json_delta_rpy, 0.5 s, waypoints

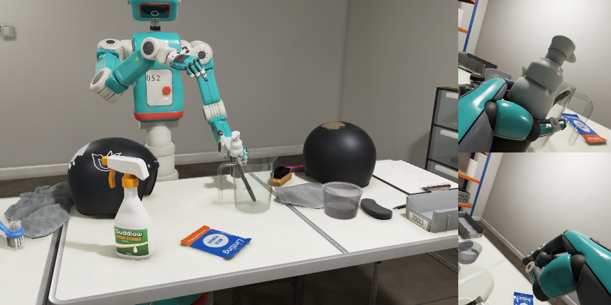R 454 73 358, 18 60 -78, 87 28 41, 0, tips 14 29 53, 11 31 82, 4 29 49, -7 27 43, -15 26 40. L 397 176 116, 80 -59 -13, -60 -76 -25, 22, tips 19 -7 83, 16 -48 83, 3 -30 74, -7 -28 72, -17 -31 69. Camera 1495 -176 468, -92 28 -28, 29 96 0

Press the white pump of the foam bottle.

{"right": {"position": {"x": 25.1, "y": 68.9, "z": 4.3}, "rotation": {"roll": -6.7, "pitch": 4.5, "yaw": -3.6}, "thumb": {"thumb_x": 0.6, "thumb_y": 0.2, "thumb_z": -0.4}, "index": {"index_x": -0.2, "index_y": 0.0, "index_z": 0.3}, "middle": {"middle_x": 0.1, "middle_y": -0.2, "middle_z": 0.2}, "ring": {"ring_x": 0.1, "ring_y": -0.6, "ring_z": 0.2}, "little": {"little_x": -0.5, "little_y": 0.1, "little_z": 0.1}}, "left": {"position": {"x": 27.9, "y": 86.3, "z": 43.1}, "rotation": {"roll": 20.2, "pitch": 9.6, "yaw": 5.1}, "grip": 0.10, "thumb": {"thumb_x": -6.8, "thumb_y": -18.3, "thumb_z": -0.8}, "index": {"index_x": 0.3, "index_y": 3.1, "index_z": -0.2}, "middle": {"middle_x": 0.0, "middle_y": 10.1, "middle_z": -12.1}, "ring": {"ring_x": 1.6, "ring_y": 10.6, "ring_z": -11.4}, "little": {"little_x": 5.7, "little_y": 10.6, "little_z": -7.7}}}
